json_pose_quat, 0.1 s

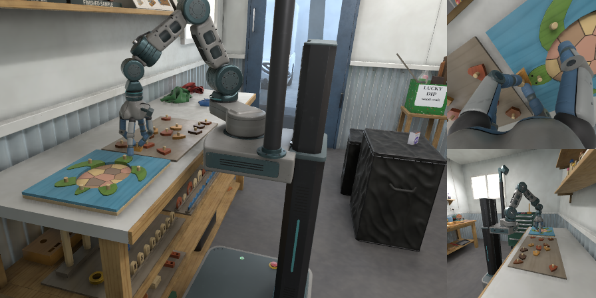R 436 103 883, 0 0 -100, 96 29 0, 5, tips 0 -11 156, 97 0 155, 0 13 156, -100 0 155. Base. Camera -183 1101 1309, 26 -89 -36, -96 -29 3
{"arm": {"position": [0.436, 0.103, 0.883], "rotation": [0.001, 0.597, 0.802, -0.001], "gripper": 0.005, "thumb": [0.000, -0.011, 0.156], "index": [0.097, 0.000, 0.155], "middle": [0.000, 0.013, 0.156], "ring": [-0.100, 0.000, 0.155]}, "base": [0.000, 0.000, 0.000]}

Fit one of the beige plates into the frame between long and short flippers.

{"arm": {"position": [0.427, 0.157, 0.883], "rotation": [0.000, 0.645, 0.764, 0.000], "gripper": 0.000, "thumb": [0.000, 0.007, 0.145], "index": [0.098, 0.000, 0.155], "middle": [0.000, -0.014, 0.138]}}
